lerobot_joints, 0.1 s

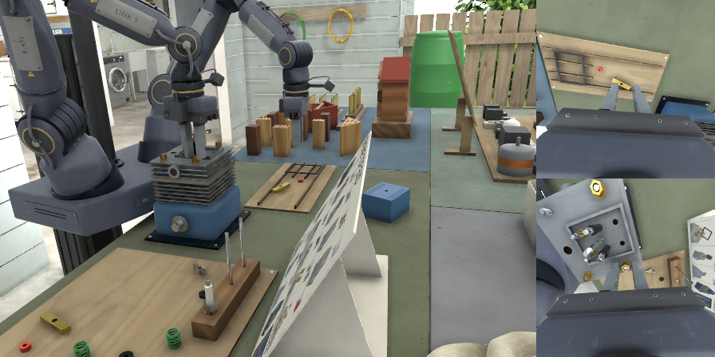R joints -17 18 14 115 -25 61 140, 354 -88 204, 0 0 -100, 100 -7 0, 23. L joints 12 25 16 104 -32 57 -147, 446 242 154, 0 0 -100, 22 -98 0, 26. Torso joints 524. Base. Camera 926 -806 462, -45 82 -34, 88 47 -5
{"right_j1.pos": -17.0, "right_j2.pos": 18.5, "right_j3.pos": 13.9, "right_j4.pos": 114.7, "right_j5.pos": -25.0, "right_j6.pos": 60.7, "right_j7.pos": 139.5, "right_grip.pos": 21, "left_j1.pos": 12.5, "left_j2.pos": 24.9, "left_j3.pos": 15.7, "left_j4.pos": 103.8, "left_j5.pos": -32.1, "left_j6.pos": 57.3, "left_j7.pos": -146.6, "left_grip.pos": 24, "t1.pos": 524.2, "forward.pos": 0.0, "left.pos": 0.0, "turn_left.pos": 0.0}

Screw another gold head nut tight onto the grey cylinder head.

{"right_j1.pos": -16.8, "right_j2.pos": 18.2, "right_j3.pos": 13.9, "right_j4.pos": 114.5, "right_j5.pos": -24.9, "right_j6.pos": 61.0, "right_j7.pos": 139.2, "right_grip.pos": 25, "left_j1.pos": 12.5, "left_j2.pos": 24.9, "left_j3.pos": 15.7, "left_j4.pos": 103.8, "left_j5.pos": -32.1, "left_j6.pos": 57.3, "left_j7.pos": -146.6, "left_grip.pos": 24, "t1.pos": 524.2, "forward.pos": 0.0, "left.pos": 0.1, "turn_left.pos": 0.0}
